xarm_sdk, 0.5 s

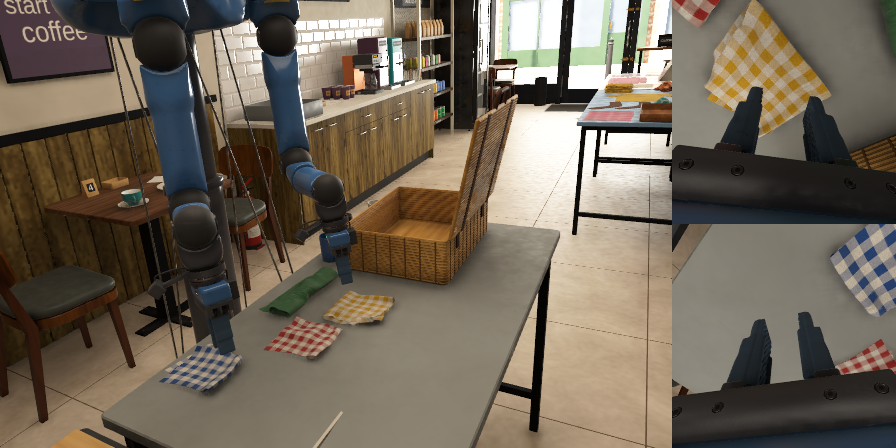R 379 -468 937, 13 -5 -99, -85 50 -14, 29. L 402 -51 888, 13 1 -99, -61 79 -7, 41. Base. Camera 996 -1052 1451, -49 80 -34, 87 49 -7
right.set_servo_cartesian([378.6, -467.5, 937.0, -171.9, 1.5, -120.3])
right.set_gripper_position(260)
left.set_servo_cartesian([401.9, -51.1, 888.5, -176.0, 6.0, -142.0])
left.set_gripper_position(373)
base.move(0.0, 0.0, 0.0)

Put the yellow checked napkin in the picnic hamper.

right.set_servo_cartesian([378.6, -467.5, 937.1, -171.9, 1.5, -120.3])
left.set_servo_cartesian([398.4, -54.3, 878.7, -175.2, 3.6, -122.4])
left.set_gripper_position(400)
